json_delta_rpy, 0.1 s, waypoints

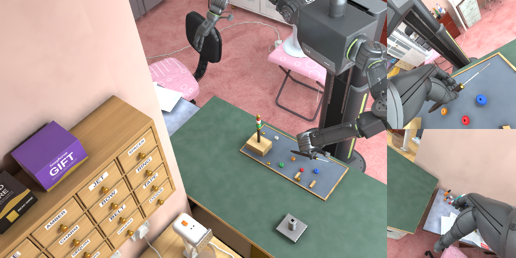R 456 -350 316, 0 0 -100, 100 0 0, 81, tips 13 -10 103, 18 89 104, 3 90 105, -11 90 102, -24 88 86. L 387 266 64, 8 5 -100, 85 52 10, 4, tips 12 -31 104, 20 -47 106, 5 -48 105, -8 -34 48, -18 -35 43. Base. Camera 1162 920 1433, -26 -60 -76, -83 53 -14

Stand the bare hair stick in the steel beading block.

{"right": {"position": {"x": 0.1, "y": -0.6, "z": 0.1}, "rotation": {"roll": 0.0, "pitch": -0.1, "yaw": 0.0}}, "left": {"position": {"x": 8.6, "y": 5.7, "z": 12.0}, "rotation": {"roll": 0.1, "pitch": -4.0, "yaw": 12.0}, "grip": 0.00, "thumb": {"thumb_x": 2.7, "thumb_y": -20.7, "thumb_z": -9.1}, "index": {"index_x": -2.8, "index_y": 10.1, "index_z": -4.4}, "middle": {"middle_x": -0.7, "middle_y": 9.9, "middle_z": -4.9}, "ring": {"ring_x": 0.0, "ring_y": -0.1, "ring_z": 0.0}, "little": {"little_x": 0.5, "little_y": 0.7, "little_z": 0.5}}}
